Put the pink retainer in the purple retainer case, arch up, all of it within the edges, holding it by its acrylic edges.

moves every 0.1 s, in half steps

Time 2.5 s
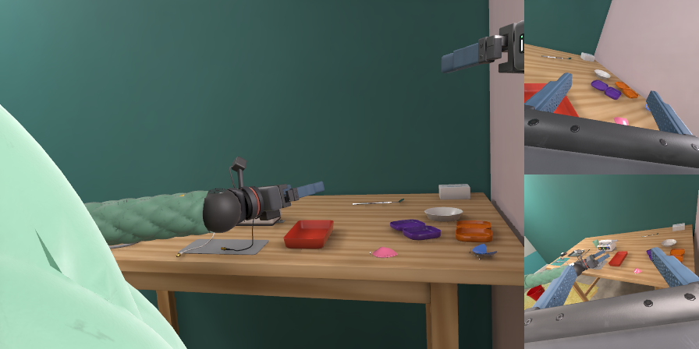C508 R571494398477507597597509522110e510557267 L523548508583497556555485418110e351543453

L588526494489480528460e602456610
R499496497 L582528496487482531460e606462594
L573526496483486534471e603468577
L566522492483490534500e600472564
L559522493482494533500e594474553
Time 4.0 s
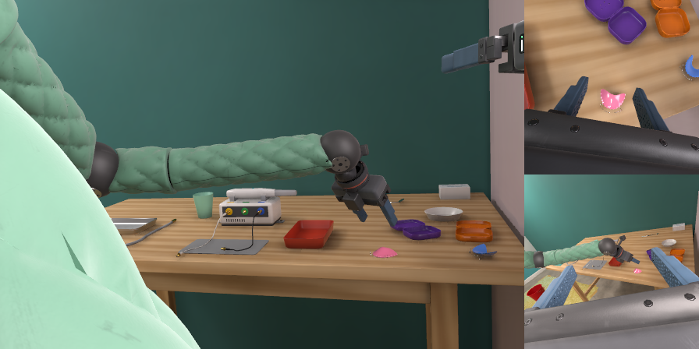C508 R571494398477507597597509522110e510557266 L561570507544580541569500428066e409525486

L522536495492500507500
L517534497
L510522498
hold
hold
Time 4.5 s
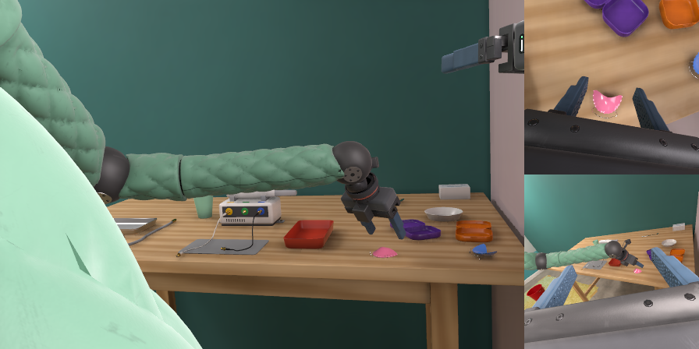C508 R571494398477507597597509522110e510557266 L565577507542582540569500428066e415528484

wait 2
R499498497
L497494496e511508492
L497492496e511508492
Le512506493
hold
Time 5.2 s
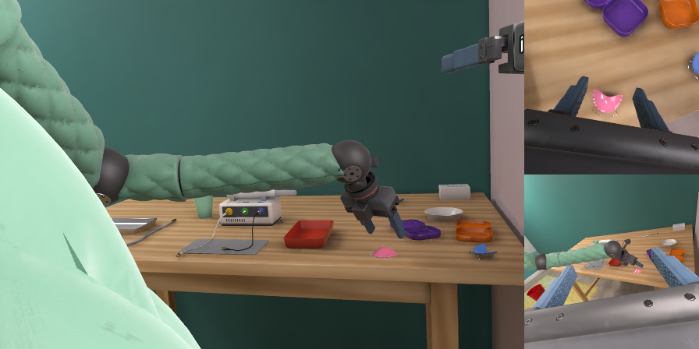C508 R571494398477507597597509522110e510557266 L565577506542582540569500428066e415528483

hold
L500506500
L500516500
L501526498500502500500
L501528498
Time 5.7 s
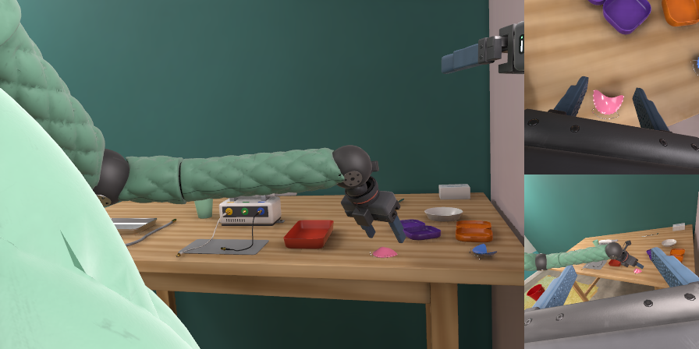C508 R571494398477507597597509522110e510557266 L565580507542582540569500427066e415529483

L499524497
L499520497
L499512497
L499506497
hold
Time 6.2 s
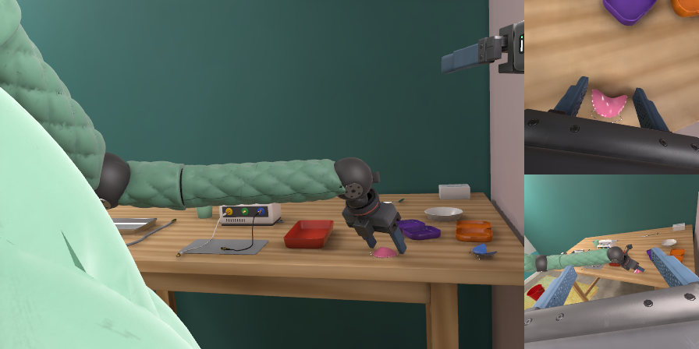C508 R571494398477507597597509522110e510557266 L565586507542582539568500427066e415530481

hold
hold
L499498497
L499502497
L497502496
L497502496
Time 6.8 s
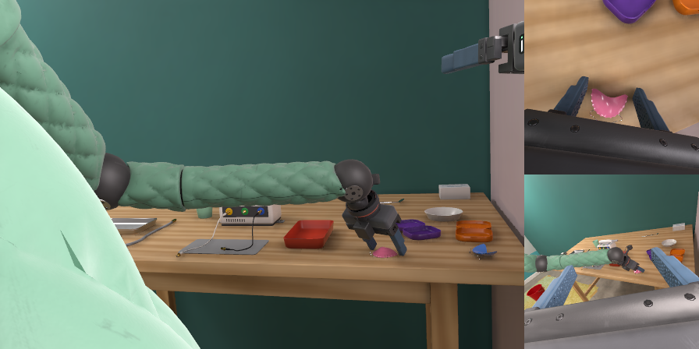C508 R571494398477507597597509522110e510557266 L565587507542582540568500427066e415531481

L499502497
L499496497
hold
hold
L498496499
hold
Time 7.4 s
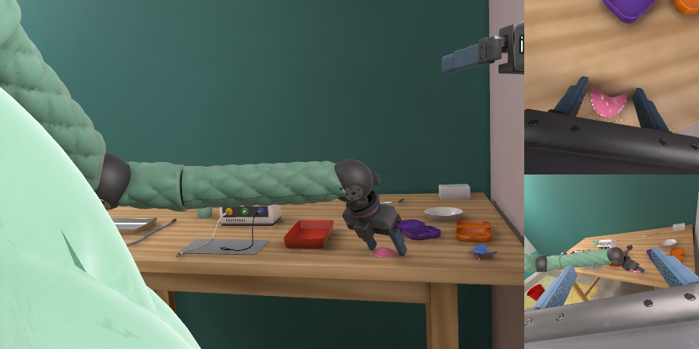C508 R571494398477507597597509522110e510557266 L565587506542582540568500427066e416531481

hold
L498496499500500500497
hold
hold
L499496497500498500497
hold
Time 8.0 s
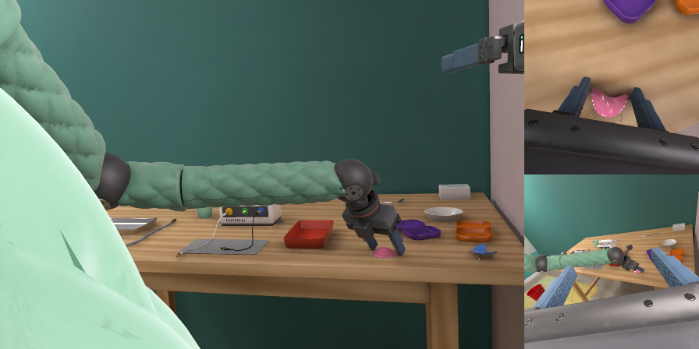C508 R571494398477507597597509522110e510557266 L565587507542582540569500427060e416531481

L499496497500500500497
hold
L499496497501500498497
hold
L499496497500500500497
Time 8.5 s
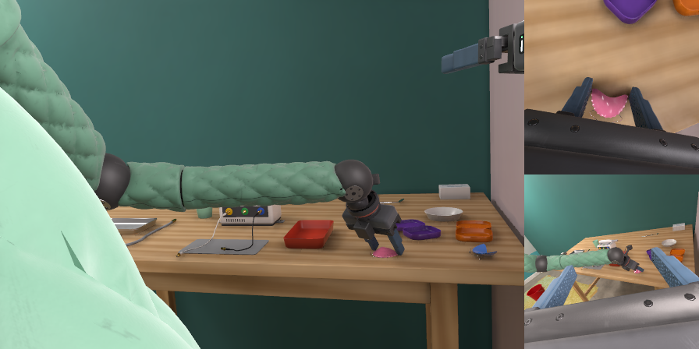C508 R571494398477507597597509522110e510557266 L565587506542581540569500428055e415531481

hold
hold
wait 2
L498484499
L500472500
L503462504501492498500
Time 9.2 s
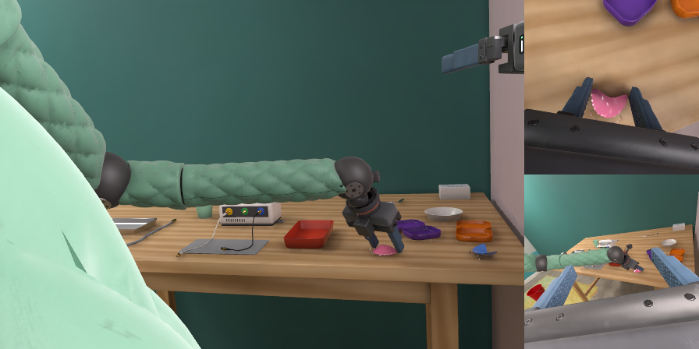C508 R571494398477507597597509522110e510557266 L565584507542582540569500428054e416530482

L505460507502482496500
L512456512503474495500
L518452522504468493500
L527456531505464494500
L533462538505462494500
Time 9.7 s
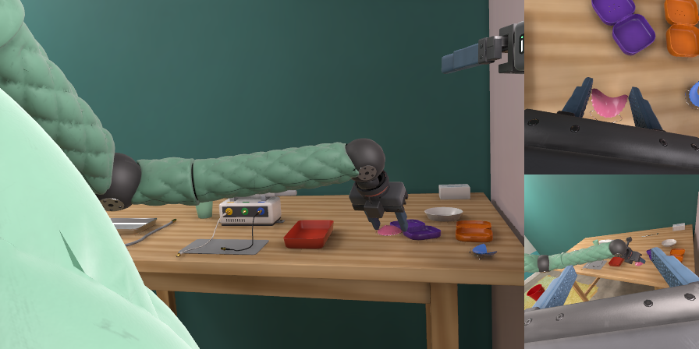C508 R571494398477507597597509522110e510557266 L569574512535579550584498445054e423531479

L535472542506460492500e585516463
L537478543506462492500e587514463
L539486543507462495500
L538488545507462495500
L539496543509462495500
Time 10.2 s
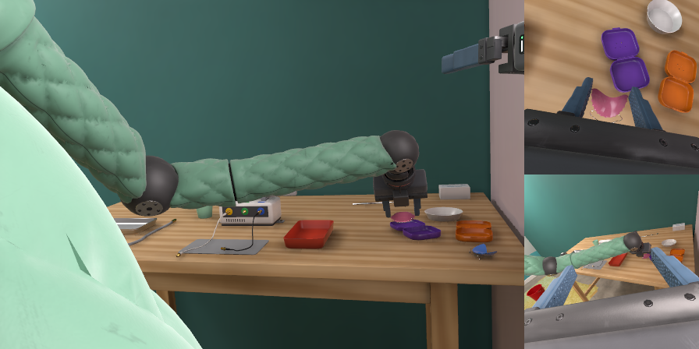C508 R571494398477507597597509522110e510557266 L580570524520575563597494476054e443533472

L539500543510460494500
L540506542510460494500
L536512540509462495500
L530518535508468497500
L523520527507472499500
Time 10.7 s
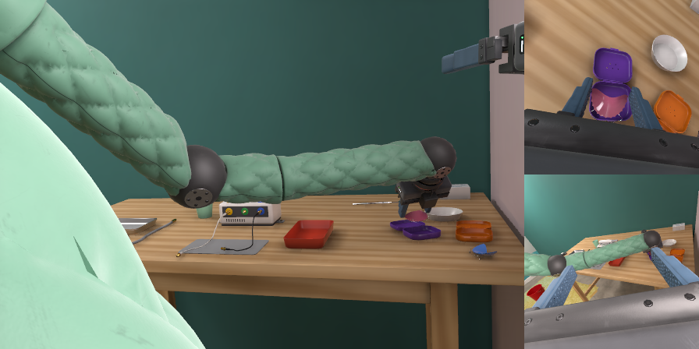C508 R571494398477507597597509522110e510557266 L590574535500569572599490509054e467528463

L514518516505482498500
L509516509503492499500
hold
L498500499
hold
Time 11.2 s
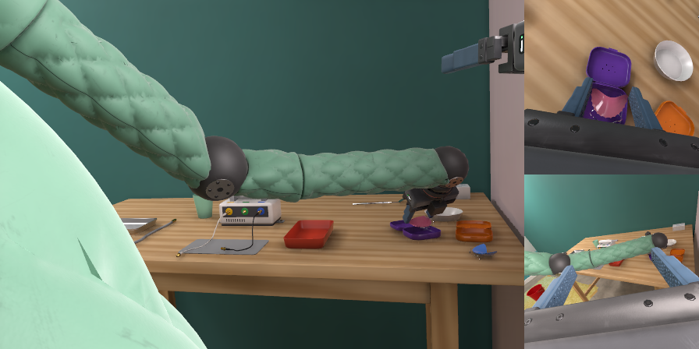C508 R571494398477507597597509522110e510557266 L592578538494568573598490517054e474525459

L499496497
L499498497
L499502497501498498500
L499508497
L499512497
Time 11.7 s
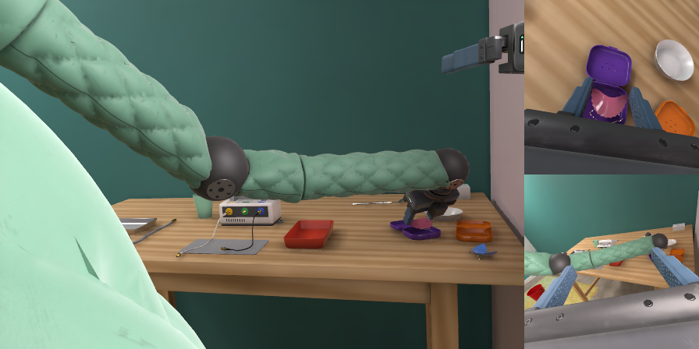C508 R571494398477507597597509522110e510557266 L593579538494568573598489518054e475525459

L498514499
L498512499
L498508499
L496504498
L497500496
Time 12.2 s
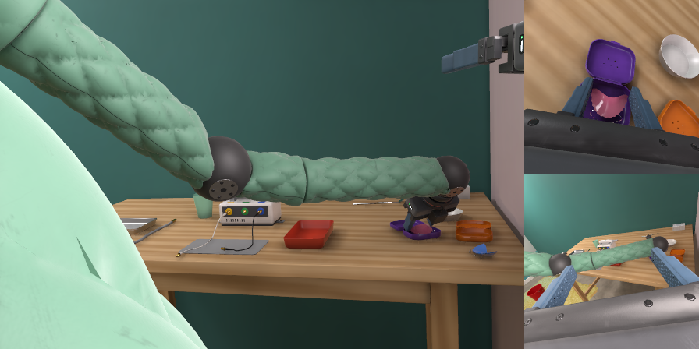C508 R571494398477507597597509522110e510557266 L593583538494568573598489518054e476525458

L497498496
hold
L496496498500498500500
hold
L499494497
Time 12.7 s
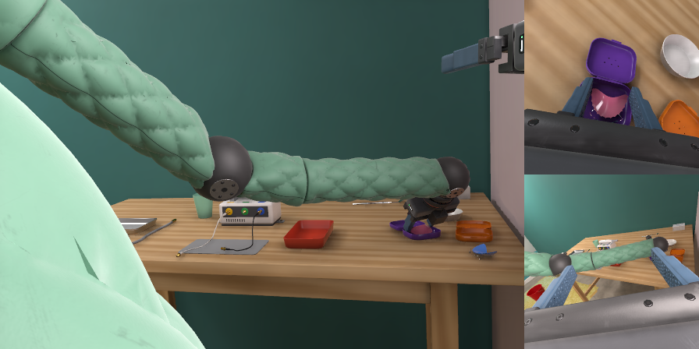C508 R571494398477507597597509522110e510557266 L593583538493568573598489519054e477525457

L499494497500500500504
hold
L497494496
L497486496
L497474496
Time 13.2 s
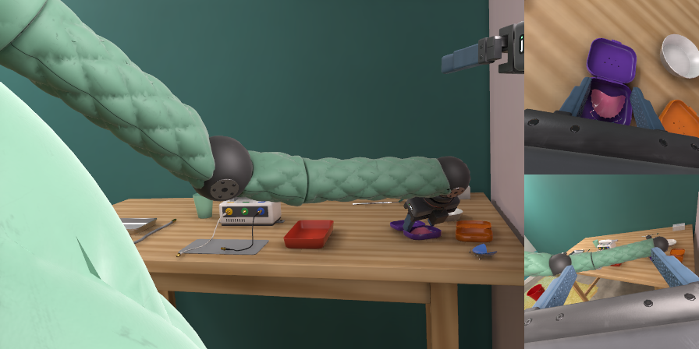C508 R571494398477507597597509522110e510557266 L593583538493568573598489519058e477525457

L496456498497500501500
L493442496495500502500
L490424493490500502500
L486416489485500504540
L479408483482500505540
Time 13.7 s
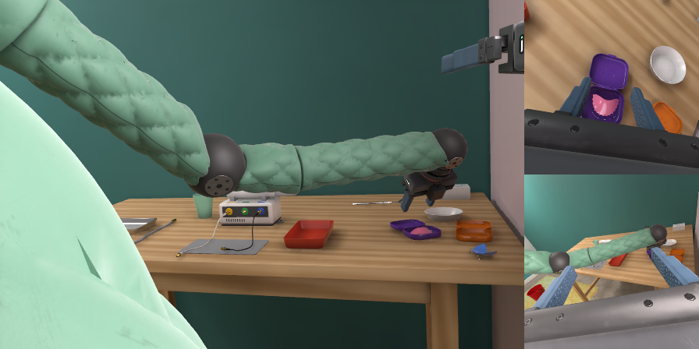C508 R571494398477507597597509522110e510557266 L591568537492572568598492519058e473524462

L473412478481500506540
L470422474482500505540
L470434474485500504522
L473452478489500504500
L479468483492500503500
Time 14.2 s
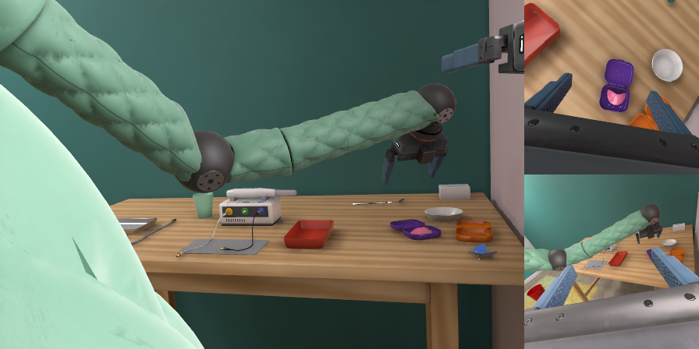C508 R571494398477507597597509522110e510557266 L585550532490581558598498519110e468523467

L487482489
L494490495499500502500
L497496496
hold
hold
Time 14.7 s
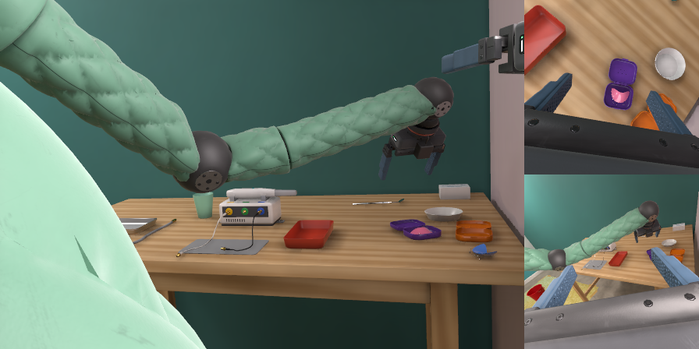C508 R571494398477507597597509522110e510557266 L583549531489582557598500519110e467523468

hold
hold
hold
hold
hold
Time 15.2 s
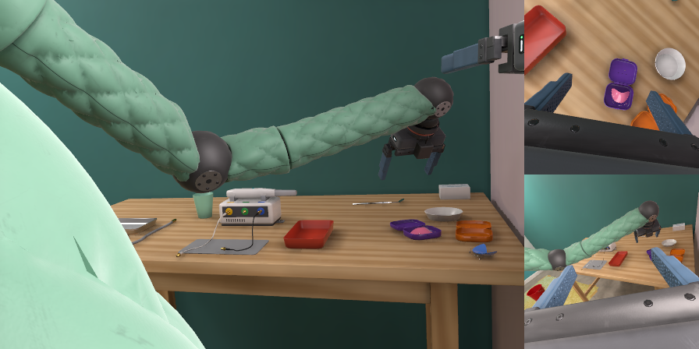C508 R571494398477507597597509522110e510557266 L583549531489582557598500519110e467523468

hold
hold
hold
hold
hold
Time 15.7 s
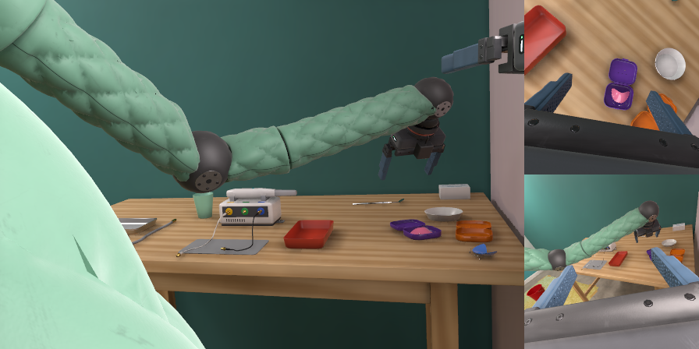C508 R571494398477507597597509522110e510557266 L583549531489582557598500519110e467523468

done
